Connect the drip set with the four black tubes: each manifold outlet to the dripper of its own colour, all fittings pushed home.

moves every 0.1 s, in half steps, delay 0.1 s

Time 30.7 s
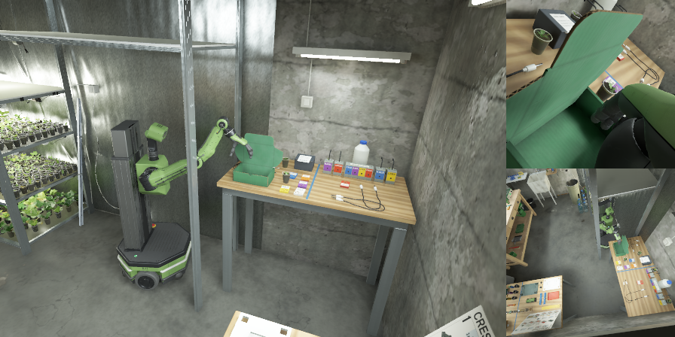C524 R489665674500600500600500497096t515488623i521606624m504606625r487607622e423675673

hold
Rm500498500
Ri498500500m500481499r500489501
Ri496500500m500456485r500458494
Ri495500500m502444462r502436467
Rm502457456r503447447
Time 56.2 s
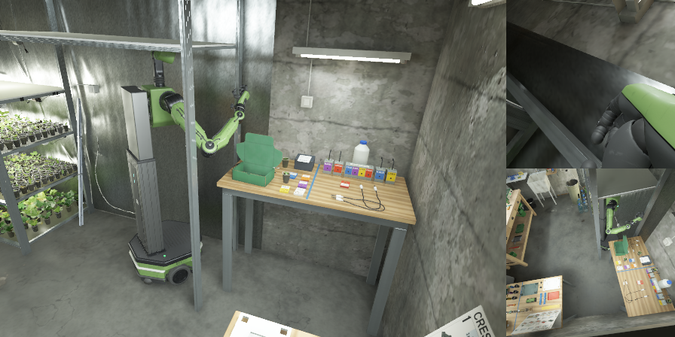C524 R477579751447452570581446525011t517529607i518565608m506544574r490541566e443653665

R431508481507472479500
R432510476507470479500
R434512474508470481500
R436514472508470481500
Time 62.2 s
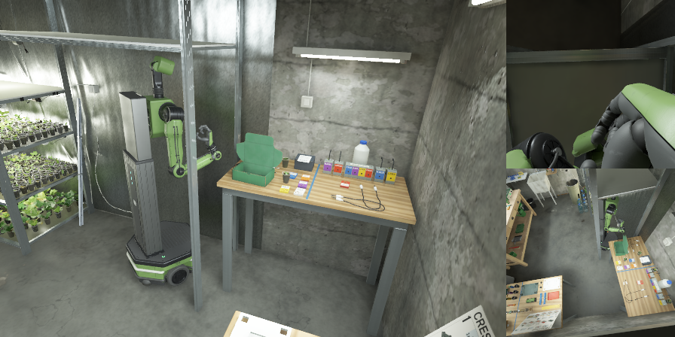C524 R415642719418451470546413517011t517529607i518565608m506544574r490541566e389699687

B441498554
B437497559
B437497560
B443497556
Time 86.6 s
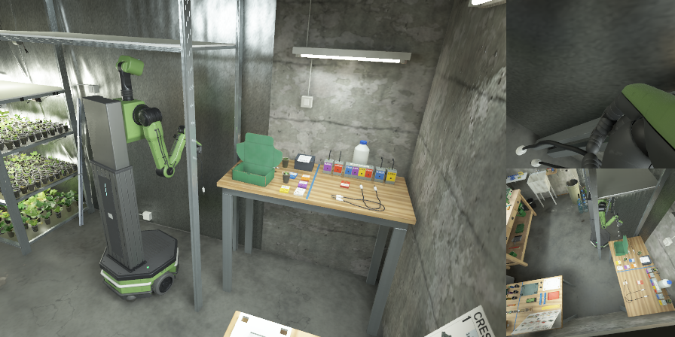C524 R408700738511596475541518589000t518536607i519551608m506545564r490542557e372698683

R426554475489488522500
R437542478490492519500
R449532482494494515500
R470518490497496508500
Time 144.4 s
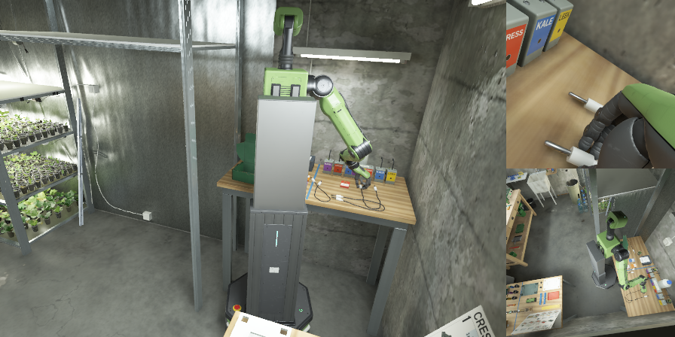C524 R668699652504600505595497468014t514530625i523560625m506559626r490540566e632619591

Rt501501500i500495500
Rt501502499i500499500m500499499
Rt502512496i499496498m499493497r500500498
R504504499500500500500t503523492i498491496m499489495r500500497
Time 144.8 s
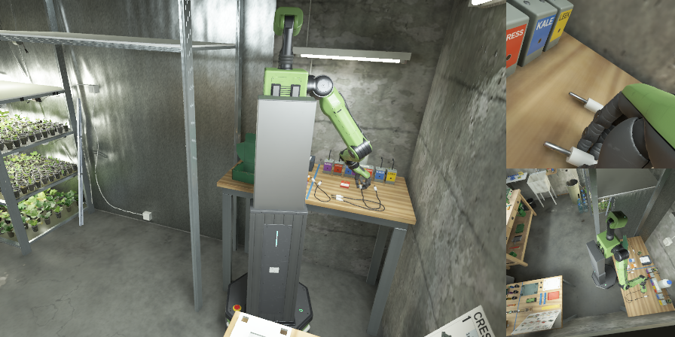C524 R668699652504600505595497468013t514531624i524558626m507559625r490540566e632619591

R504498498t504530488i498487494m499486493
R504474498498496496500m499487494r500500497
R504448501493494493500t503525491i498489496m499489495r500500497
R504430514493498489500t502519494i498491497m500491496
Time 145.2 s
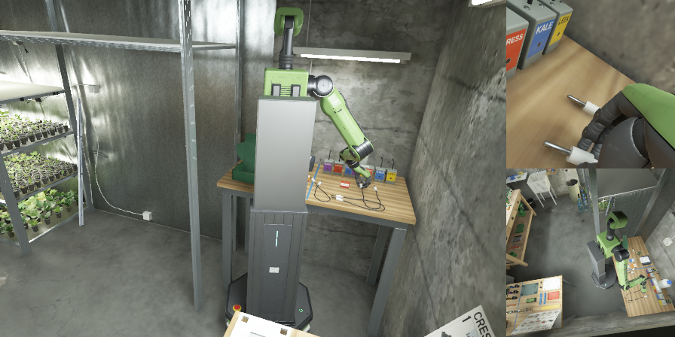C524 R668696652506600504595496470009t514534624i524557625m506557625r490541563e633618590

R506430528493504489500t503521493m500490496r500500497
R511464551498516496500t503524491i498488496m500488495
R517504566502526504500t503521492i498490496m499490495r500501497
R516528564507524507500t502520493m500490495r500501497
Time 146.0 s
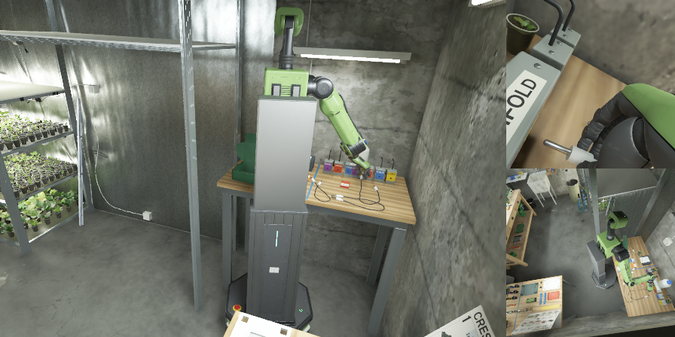C524 R672691668506600504589496454009t515534624i524558625m507557625r490542556e631621608

Rt502520493i499490497m499490495r500501499
hold
Ri498490496
R500500500
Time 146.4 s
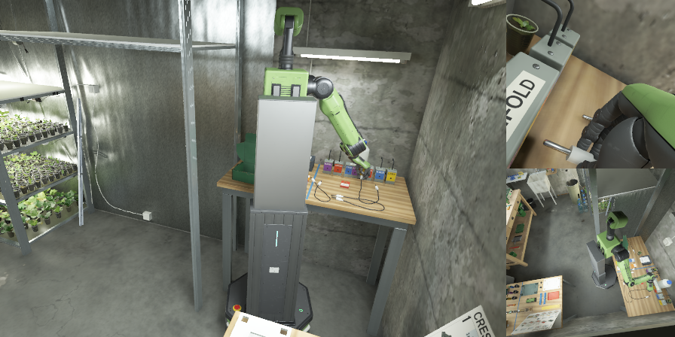C524 R672691668507600504589496454009t515534624i525558626m507557625r490543555e631621608

hold
hold
hold
hold
R503500512496502502500
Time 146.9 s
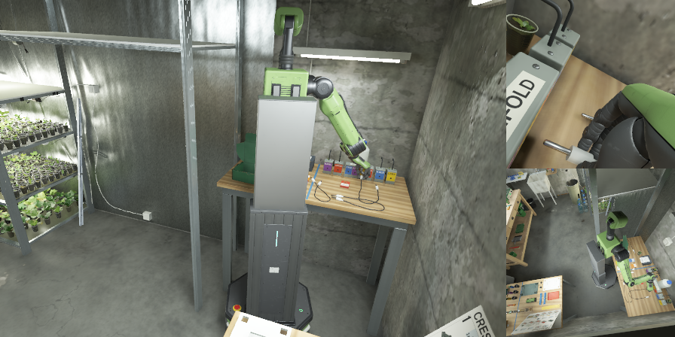C524 R672691668507600504589496454009t515534624i523558625m507557625r490543555e631621608

R507500521495504505500
R507498525
R505500520498500502500
R504500516500500502500
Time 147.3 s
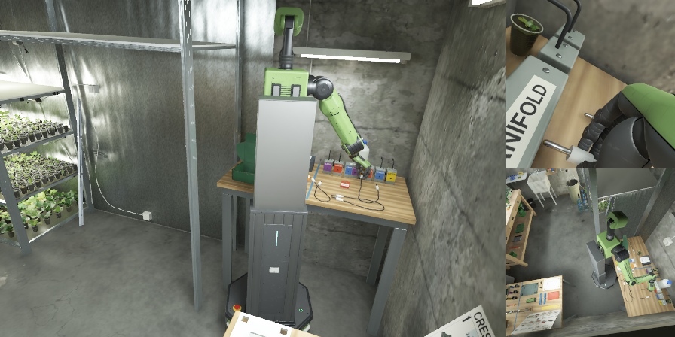C524 R674691671505600501588497453009t515534624i523558625m507557625r490543555e630622613

R503500512
R503498508
hold
hold
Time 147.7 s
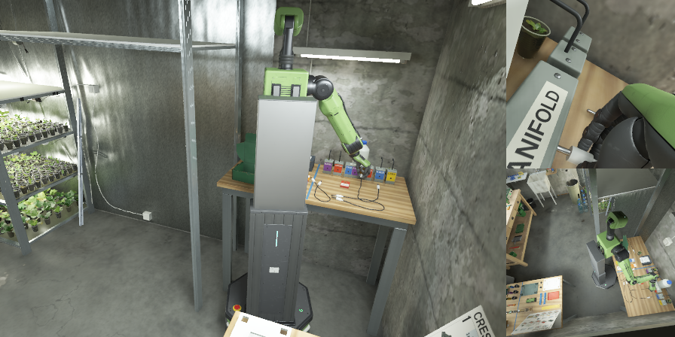C524 R674691673503600502588498453009t515534624i523558625m507557625r490543555e630621616

hold
hold
hold
Ri499492497
R500500498
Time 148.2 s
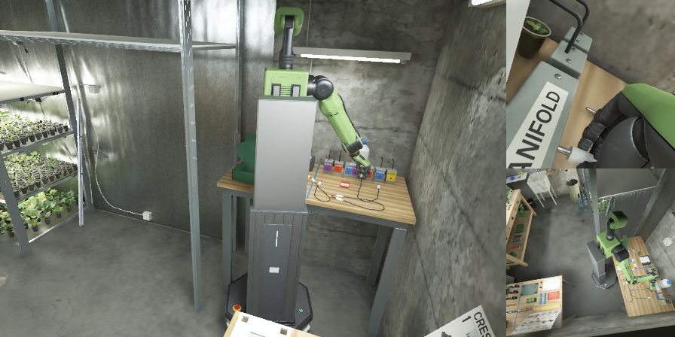C524 R674691673503600502588498453009t515534624i524558625m507557625r490543555e630621616

hold
hold
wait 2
R501498510500500502500t504530487i497487495m498486493r500500501
R502496518t504534484i497485494m498484491
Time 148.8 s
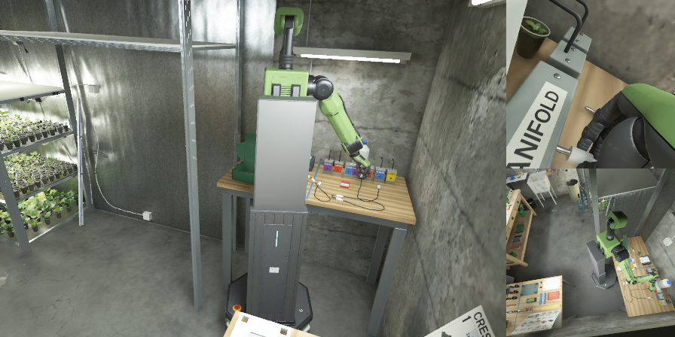C524 R674691673504600501588498453009t515534624i524558625m507557625r490543555e630621616

R505498522500498502500t505534484m498483491
R507498523502496502500t505536482i496482492m499482490
R507498527502496504500t507539479i495480491m501479489
R508498529t509543475i495478489m502478487
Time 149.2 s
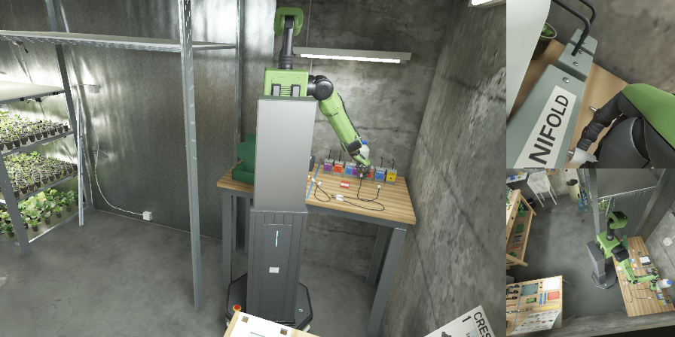C524 R675690676502600501589499454008t512535624i524557625m502557625r490543556e630621619

R506498531502498504500t508545474i497476489m497476486
R504496534
R507494539506496501500t509544474r500500499
R507496539
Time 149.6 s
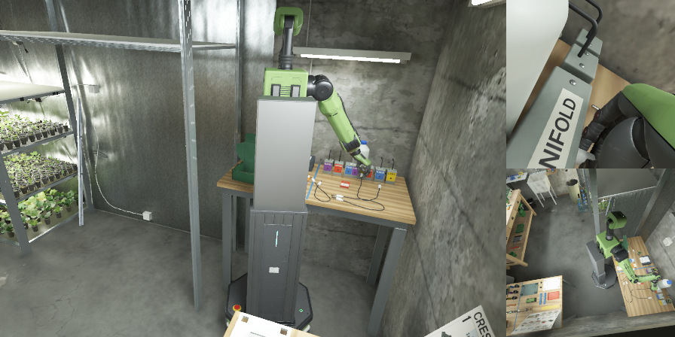C524 R676691678499600501589501454007t514536624i524558625m506558626r490543556e629621623

R504496530t508545473i494474488m497474485
hold
hold
hold
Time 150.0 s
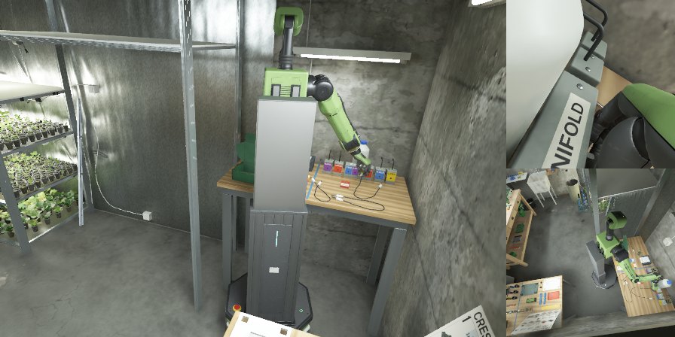C524 R676690679499600501589502454007t514536624i524558626m507558626r490543555e629620625

R502498514
R502500502503498496500
R501500494
R499502490
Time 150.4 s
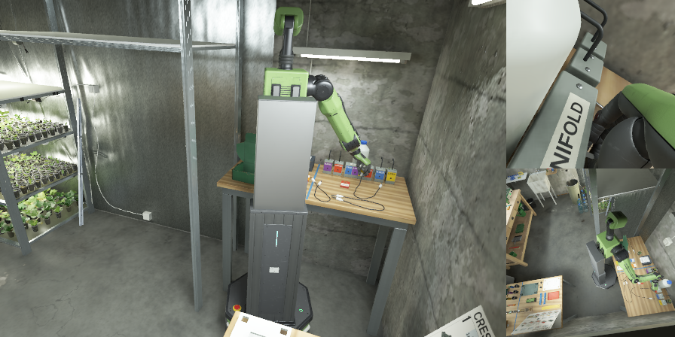C524 R676690679500600502589501455007t514536624i523558626m507558626r490543555e629621623

R499502490500498498500
R501502492t506542476i495475488m497476486
R501502492t507546472i495473487m497474484
hold
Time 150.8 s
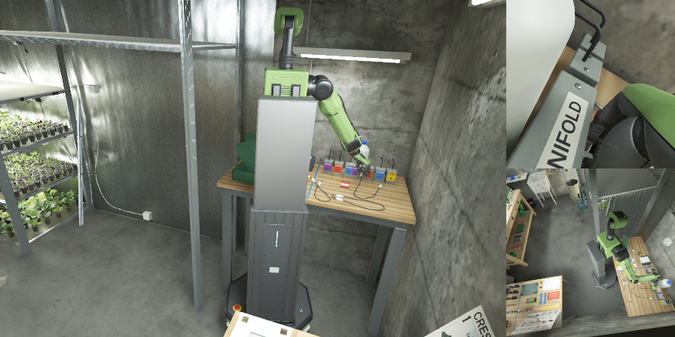C524 R676690679502600503590500456007t515535624i524558626m507557626r490543555e630621621

Rt506546473i494474487
Rt504535483i496482492m498482490r500499503
R501502492t501511495i499497497m499498496r500497506
Rt500494500i500508499m500509499r500498506
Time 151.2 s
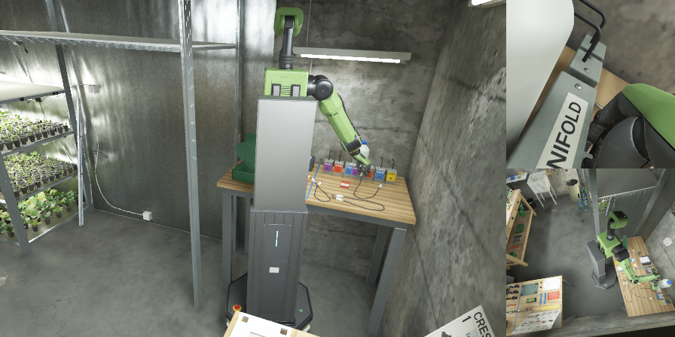C524 R676690679502600503590500456007t515535624i523558626m507557626r490543556e630621620

R501502494t499492500i501510499m499511499r500499506
Rt499491500i501510500m499512501r500500506
R500500498500500500500t499493500i500505501m500505501
Rt500498500i500501500m500501500
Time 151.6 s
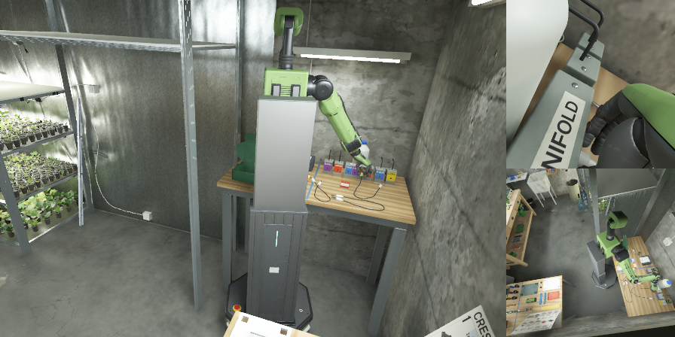C524 R676691678501600502589500455024t515528624i524567625m507567625r490541564e630621620

Rt500501500i500499500m500498500
R498500500
R498498498
R497484494496502499500
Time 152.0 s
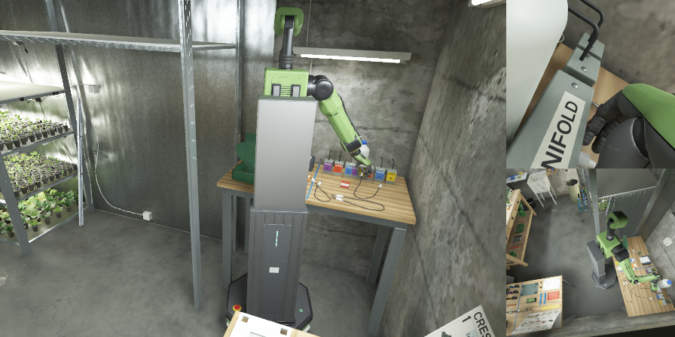C524 R676691678501600502589500455027t515526624i524567625m506567625r490541566e630621620

R497468490490504497500
R497460488488504498500
R495462489488504498500
R497476492
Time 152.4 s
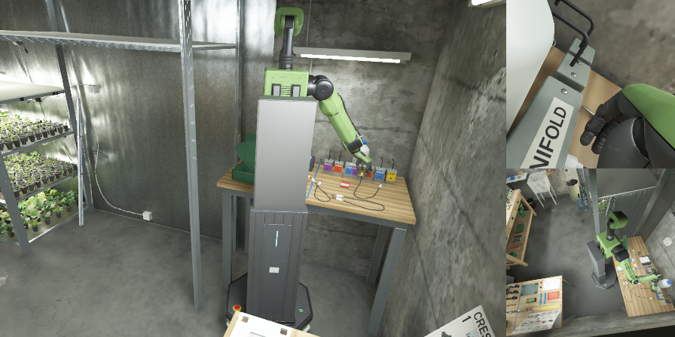C524 R676685676502600497589496454026t515526624i524567625m506567625r490541566e631620620

hold
hold
hold
B500500495
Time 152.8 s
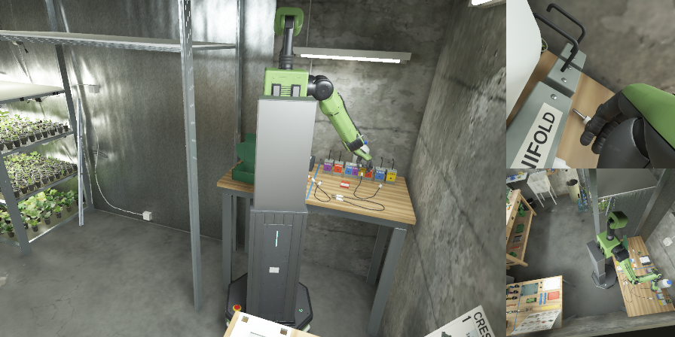C524 R675682675503600494588494453026t515526624i524567625m506567625r490541566e632620620

B500500483
B500500471
R500500498 B500500470
B500500482
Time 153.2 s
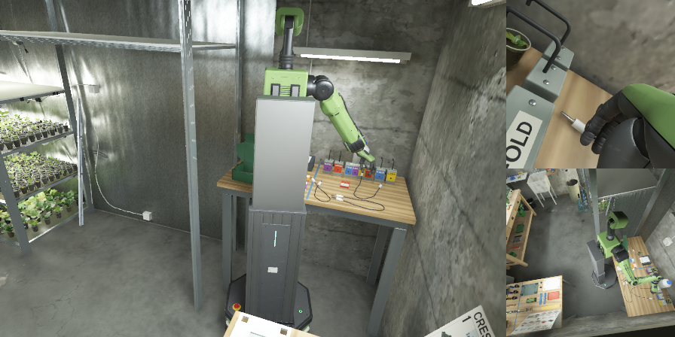C524 R680682668503600493585494448026t515526624i524567625m506567625r490541566e633620616

hold
hold
hold
hold
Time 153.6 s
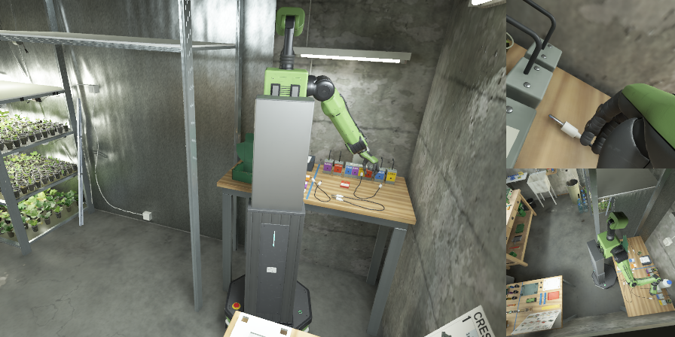C524 R681683665502600494584494446026t515526624i524567625m506567625r490541566e634620612

hold
hold
R521506493500506498500
R543512487498514496500
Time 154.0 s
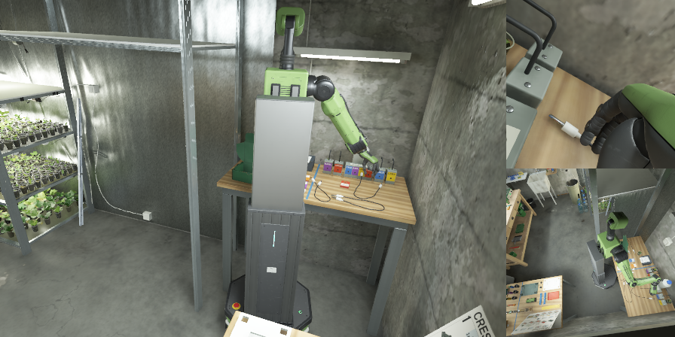C524 R681683665502600494584494446026t515526624i524567625m506567625r490541566e634620613

R558516479498520496500
R561516472498522496500
R558514466499522496500
R546510468499518496500
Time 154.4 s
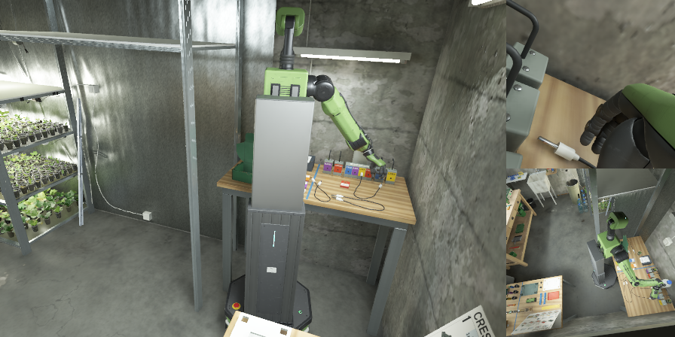C524 R693686660504600491576491435026t515526624i524567625m506567625r490541566e636617618

R526504479499510496500
hold
hold
R498500500500500500500
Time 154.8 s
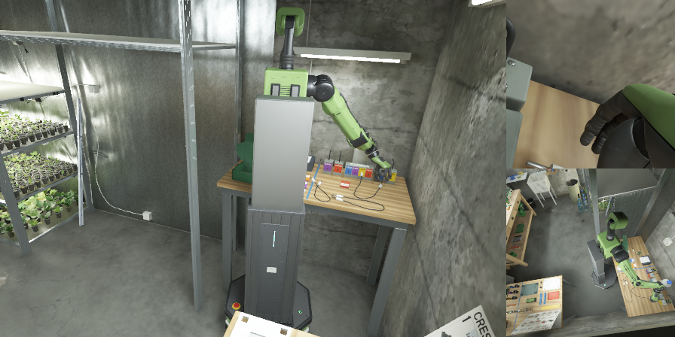C524 R698687656505599491571490430026t515526624i524567625m506567625r490541566e637615621

hold
hold
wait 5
R500522502504496501500t500499500i500501500m500501500
R500542502510494501500
